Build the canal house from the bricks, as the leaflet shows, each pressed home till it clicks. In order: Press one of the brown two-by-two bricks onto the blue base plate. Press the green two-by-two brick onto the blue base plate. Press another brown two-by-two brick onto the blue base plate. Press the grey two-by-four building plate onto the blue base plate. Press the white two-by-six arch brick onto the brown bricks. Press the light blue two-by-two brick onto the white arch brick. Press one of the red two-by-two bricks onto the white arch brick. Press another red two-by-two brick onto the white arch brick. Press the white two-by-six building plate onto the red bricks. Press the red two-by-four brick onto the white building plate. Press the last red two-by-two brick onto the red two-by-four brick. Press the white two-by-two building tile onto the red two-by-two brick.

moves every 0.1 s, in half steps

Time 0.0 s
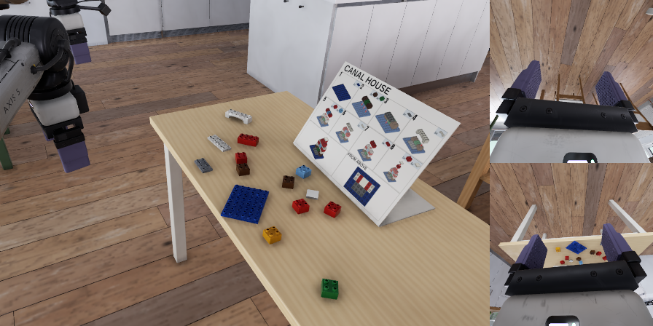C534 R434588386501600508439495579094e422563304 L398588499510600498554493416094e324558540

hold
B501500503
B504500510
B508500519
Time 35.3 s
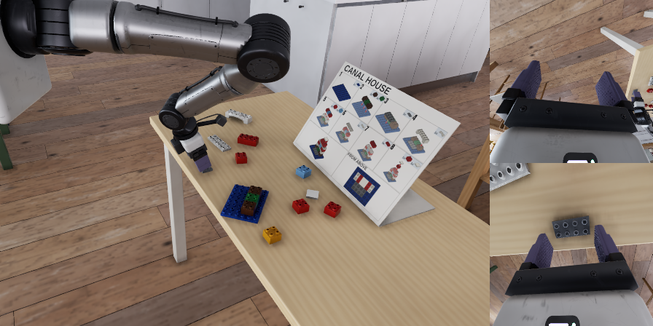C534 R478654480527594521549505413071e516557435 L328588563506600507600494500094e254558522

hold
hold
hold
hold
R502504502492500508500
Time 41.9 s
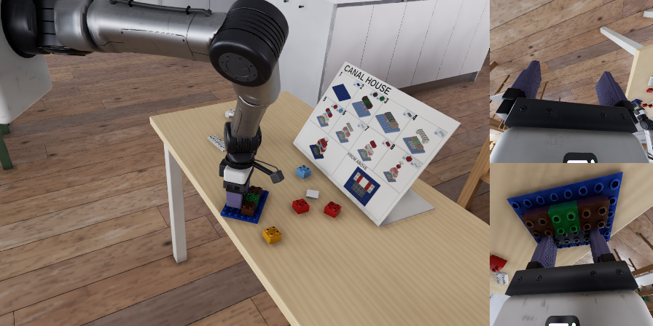C534 R507657443500600500473500404056e507543397 L328588563507600507600493500094e254558522

R498516500
R498508500
R500500500
R500498500
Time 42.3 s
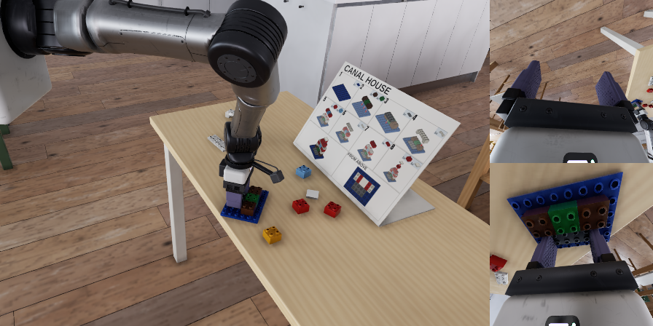C534 R507657443500600500473500404056e507543396 L327588563506600507600494500094e254558522

hold
hold
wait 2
R500500500500500500511
hold
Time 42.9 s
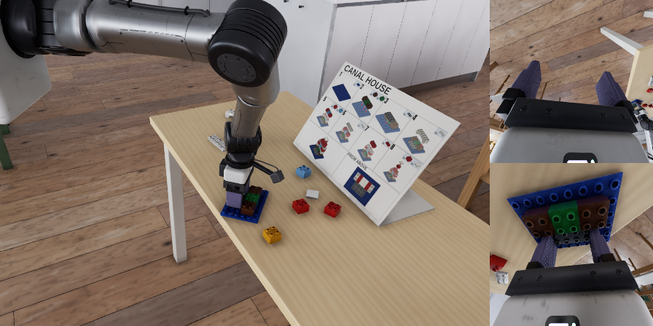C534 R507657443499600500473500404056e507543396 L328588563506600507600493500094e254558522

hold
hold
hold
hold
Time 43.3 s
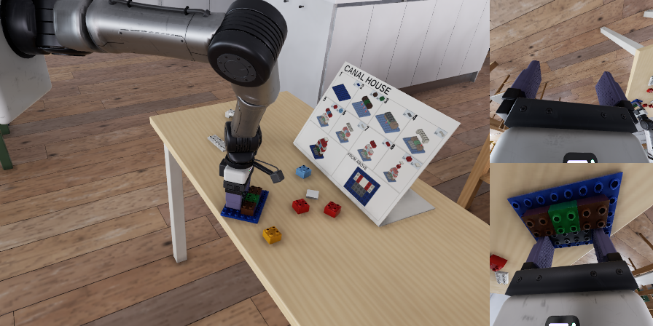C534 R507657443499600500473500404067e507543396 L328588563506600507600493500094e254558522

R500488504
R499462512502500498500
R498452536504502496500
R498464572506506496500
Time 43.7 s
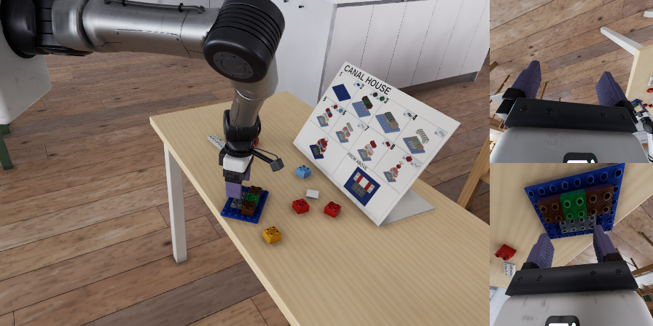C534 R506649448501600502472502404067e506541394 L328588563506600507600493500094e254558522

R495482602510508495500e520526539
R494492616512508493500e525540551
R494496614512508493500
R496498612512508493500
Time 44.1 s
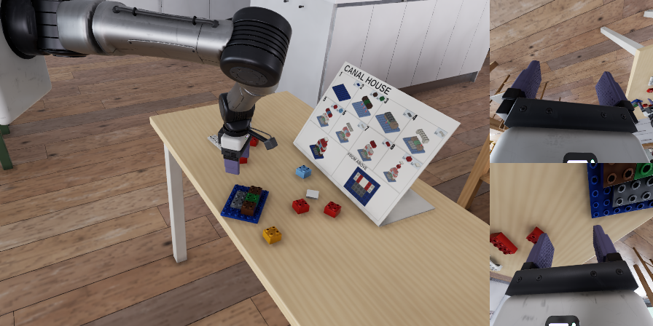C534 R506648471506599509466511406067e511547404 L328588563506600507600494500094e254559522

R496498614512508493500
R496498616514508493500
R496498614514508493500
R496498612514508493500
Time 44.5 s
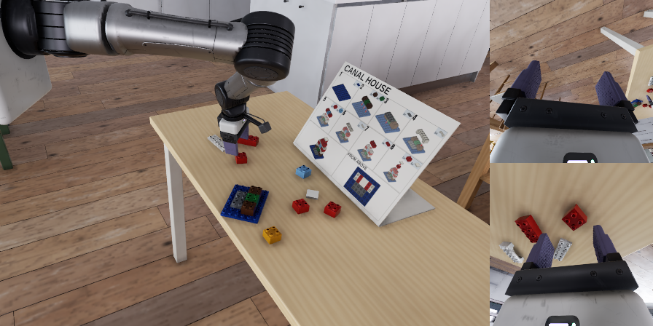C534 R505647496512598518461521410067e515552422 L328588563506600507600494500094e254558522

R494498612514510493500
R494498614516510493500
R494498614516508493500
R496498612514508493500e493510595
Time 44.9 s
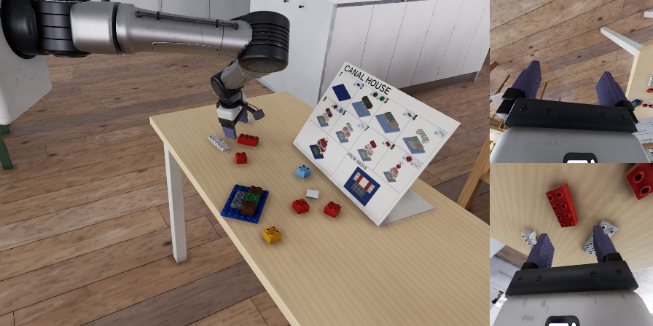C534 R504647520518595527457532416067e516556442 L328588563506600507600494500094e254558522

R496498612514508495500
R496496614514508495500
R496500608512506495500
R495500598510506495500e476508579
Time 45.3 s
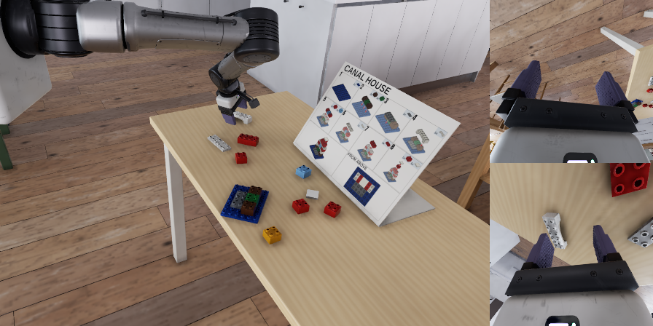C534 R504647544523591534454541421067e513558461 L328588563506600507600494500094e254558522

R496502584508504498500
R498504566506502498500
R498506542504502498500
R499504518
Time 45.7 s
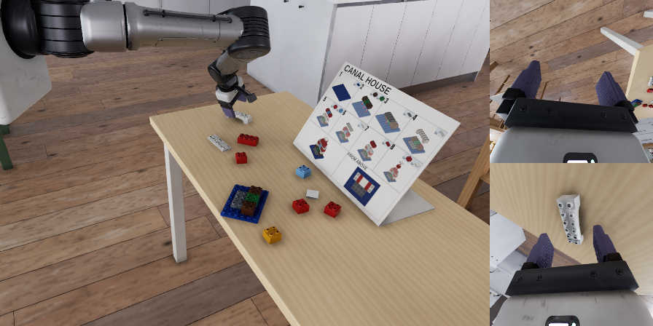C534 R503647557525590537452544424067e508560473 L328588563506600507600494500094e254558522

hold
hold
hold
hold
R502508502490500507479
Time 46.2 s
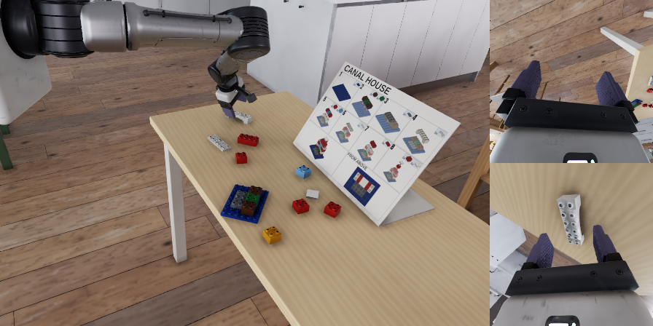C534 R503648556525590537453544424067e508560474 L328588563506600507600493500094e254558522

R506516506479500513500
R509516510473500517500
R507516510471500520500
R506518508471500520500
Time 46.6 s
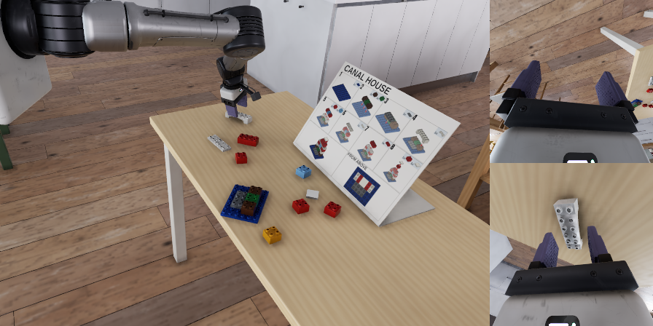C534 R505651558514597520448524418047e505562480 L328588563506600507600494500094e254558522

R504518508471500520500
R502518506475500517500
R500518506481500513500
R502522502488500507500
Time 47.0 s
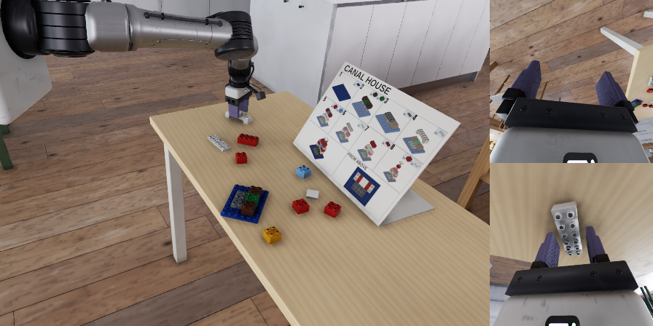C534 R506655559501600502447502415046e499567488 L328588563506600507600494500094e254558522

R502524502e483510521
R502518500e491504513
R500504502500500500500e496502504
hold
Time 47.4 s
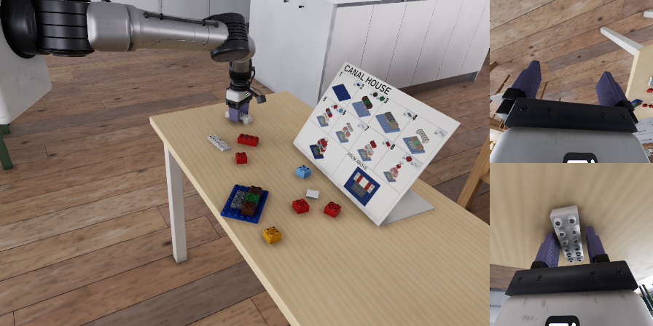C534 R506658560500600500447500415046e497569491 L328588563506600507600493500094e254558522

hold
R500500500500500500460
R500500500500500500460
R500500500500500500460
hold
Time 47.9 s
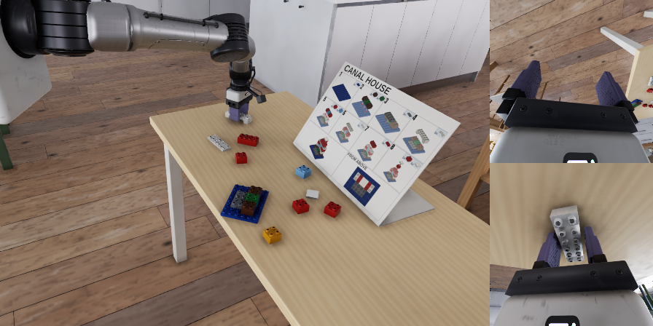C534 R506658560500600500447500415042e497569491 L328588563506600507600493500094e254558522

R500500500500500500462
hold
R500496498
R501476490500496500500
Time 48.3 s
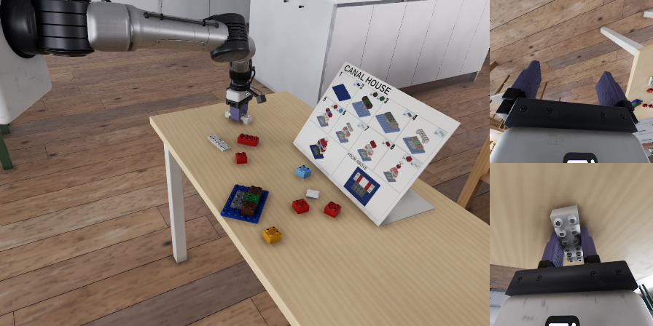C534 R506658559500600500447500415031e497568491 L328588563506600507600493500094e254558522

R503456476500492500500
R507456446500480500500
R510468419500470500500
R509482407500464500500
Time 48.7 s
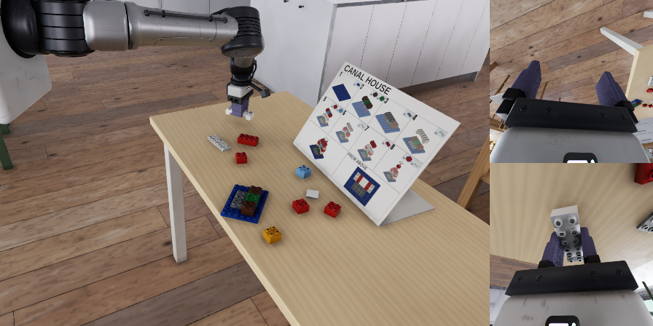C534 R507650552501600500456500410031e505561479 L328588563507600507600493500094e254558522

R507492409500464502500
R505496414498462502500
R508498417498462500500
R508498421500464500500
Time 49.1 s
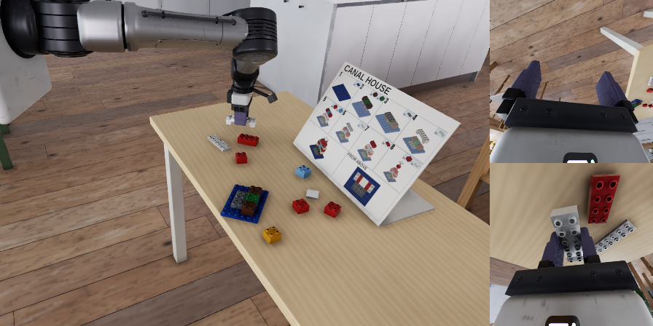C534 R508648530500600500485500401031e512558462 L328588563507600507600493500094e254558522

R508498423500464500500
R508496423498462500500
R506498426498462500500
R506498428500464500500
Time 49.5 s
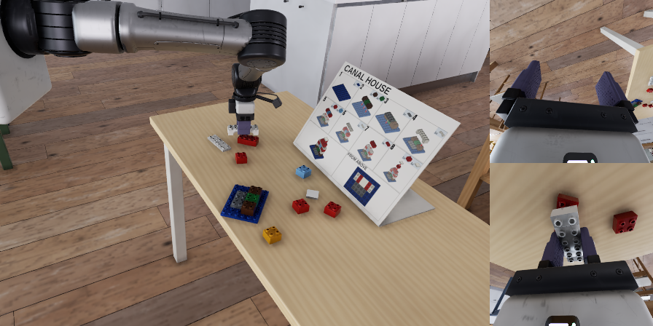C534 R509648514500600500513500401031e516556447 L328588563507600507600493500094e254558522

R506498428500464500500
R506496428500464502500
R506496430500464502500
R508498429498464500500e496492432
